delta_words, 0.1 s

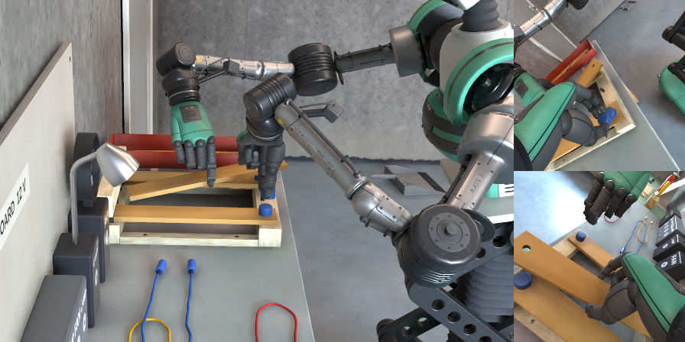R -64 588 1367, 15 99 4, 25 0 -97, 29, tips 15 16 124, 15 75 125, 6 45 62, -10 42 56, -22 42 51. L 47 554 1243, 0 100 0, 5 0 -100, 14, tips 15 -33 124, 23 -64 125, 7 -61 125, -10 -43 56, -22 -42 51. Base. Camera 1464, 2 39 92, 100 -5 0

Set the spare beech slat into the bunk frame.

R left 1 up 1 tipaway 0 close 15t502523495i503476494m500500500r500500500l500500500 L right 0 close 14t501480492i499512496m500507497r500500500l500500500 B500500500
